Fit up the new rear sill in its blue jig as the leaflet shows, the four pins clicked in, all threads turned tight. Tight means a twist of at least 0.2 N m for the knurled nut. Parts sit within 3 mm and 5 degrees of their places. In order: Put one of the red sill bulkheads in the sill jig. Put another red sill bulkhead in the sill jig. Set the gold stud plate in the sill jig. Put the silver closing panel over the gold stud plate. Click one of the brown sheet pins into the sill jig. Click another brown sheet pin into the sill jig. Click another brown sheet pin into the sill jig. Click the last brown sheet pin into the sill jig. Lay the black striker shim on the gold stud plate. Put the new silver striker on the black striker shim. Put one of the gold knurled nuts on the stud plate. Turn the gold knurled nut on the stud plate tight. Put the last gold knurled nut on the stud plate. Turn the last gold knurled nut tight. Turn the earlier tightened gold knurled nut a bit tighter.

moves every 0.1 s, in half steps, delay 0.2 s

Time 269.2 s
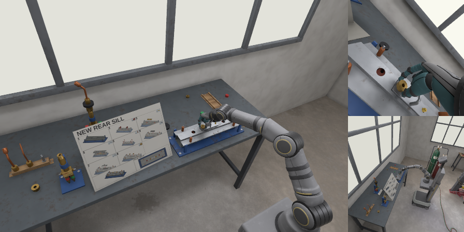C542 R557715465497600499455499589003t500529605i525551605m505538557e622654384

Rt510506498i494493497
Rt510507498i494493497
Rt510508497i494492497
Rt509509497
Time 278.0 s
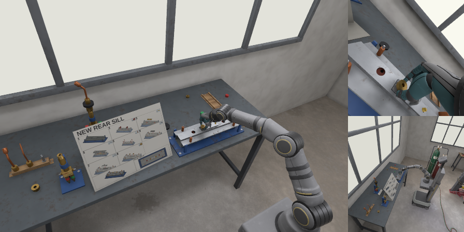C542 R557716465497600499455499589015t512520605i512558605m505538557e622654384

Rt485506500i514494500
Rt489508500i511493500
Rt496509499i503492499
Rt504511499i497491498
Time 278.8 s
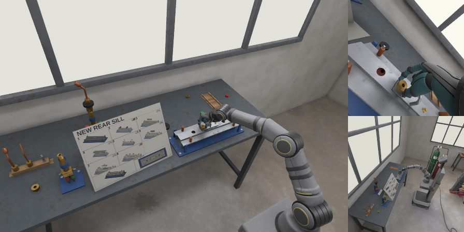C542 R557716465497600499455499589002t499530604i525551605m505538557e622654384

Rt510505499i494493497
Rt511505498i494493497
Rt511506498i494493497
Rt511507498i494492497
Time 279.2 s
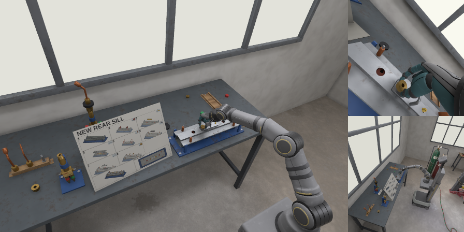C542 R557716465497600499455499589006t502527605i521553605m505538557e622654384

hold
Rt509509497
Rt506499500i498501500
Rt504496500i498504500
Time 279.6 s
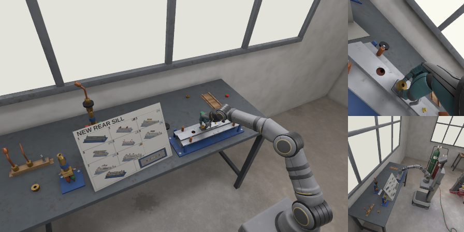C542 R557716465497600499455499589010t508524605i514555605m505538557e622654384

Rt504496500i499505500
Rt498497500i502503500
Rt491501500i508500500
R502500501t486505500i513496500
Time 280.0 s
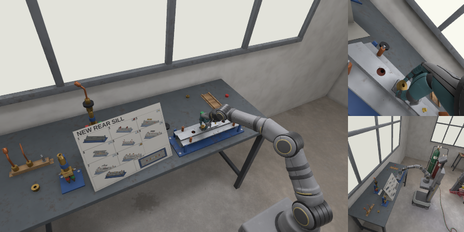C542 R557716465497600499455499589016t513520605i512559605m505538557e622654384

Rt487507500i513493500
Rt493508499i507492499
Rt501510499i499491498
Rt507511499i494490498
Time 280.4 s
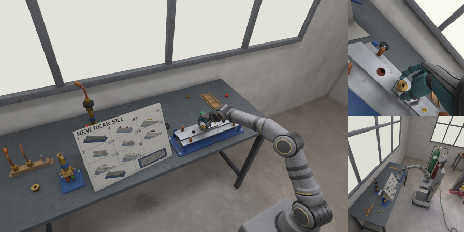C542 R557716465497600499455499589010t498523605i526555605m505538557e622654384

Rt509507500
Rt509505500
Rt509505500i495493498
Rt509505499i494493497
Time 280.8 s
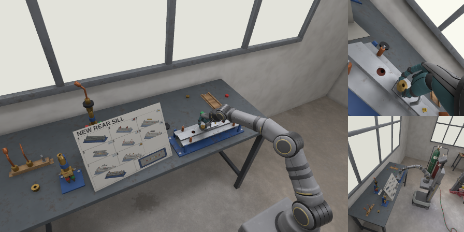C542 R557716465497600499455499589003t500529605i524551605m505538557e622654384

Rt510506499i494493497
Rt510506498i494493497
Rt510507498i494492497
Rt510508497
